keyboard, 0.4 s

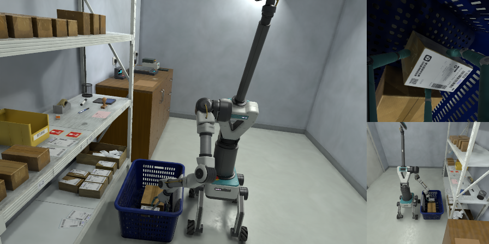R -82 1242 1404, -38 93 2, -92 -38 5, 86, tips 0 -47 199, 42 25 200, -45 27 199. Base. Camera 1355, 4 35 94, 99 -10 0

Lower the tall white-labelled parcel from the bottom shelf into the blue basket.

> f11 x15
